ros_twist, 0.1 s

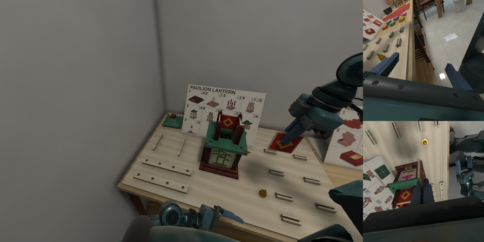R 302 -395 307, 11 18 -98, -85 52 0, 3. L 163 -195 58, -44 -81 -39, -60 58 -55, 110. Base. Camera 113 -22 590, 76 -20 -62, -26 -97 0

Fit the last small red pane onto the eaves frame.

right_twist: {linear: {x: 0.154, y: 0.118, z: 0.114}, angular: {x: 0.00, y: 0.00, z: 0.00}}
right_gripper: {position: 0.000}
left_twist: {linear: {x: 0.000, y: 0.000, z: 0.000}, angular: {x: 0.00, y: 0.00, z: 0.00}}
left_gripper: {position: 0.110}
cmd_vel: {linear: {x: 0.000, y: 0.000}, angular: {z: 0.00}}
